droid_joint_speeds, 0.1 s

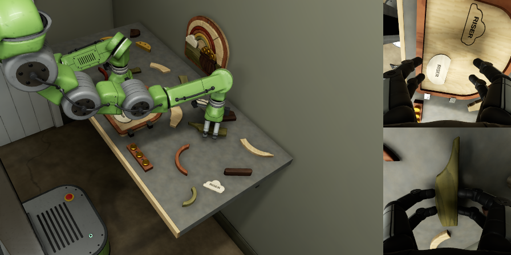R joints 10 35 22 39 141 117 87, 639 -298 21, 0 0 -100, 72 69 0, 35, tips 18 -26 130, 18 25 130, -18 26 130, -18 -26 130. L joints -32 -13 52 77 112 157 -24, 408 -9 59, 0 0 -100, 98 20 0, 95, tips 18 57 147, 18 -54 147, -18 -54 147, -18 54 147. Torso joints 755. Base. Camera -46 -928 984, 47 51 -72, 80 -59 10

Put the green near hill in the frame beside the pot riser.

[-0.09, -0.41, 0.44, 0.22, -0.22, 0.39, -0.55, 0.84, 0.000, 0.000, 0.000, 0.000, 0.000, 0.000, 0.000, 0.000, 0.000, 0.000, 0.000, 0.000, 0.35, 0.07, -0.06, 0.00, 0.00, 0.02, 0.13, 0.37, 0.000, -0.023, 0.001, 0.000, 0.033, -0.020, 0.000, 0.033, -0.025, 0.000, -0.034, -0.020, 0.000, 0.000, 0.000, 0.00]
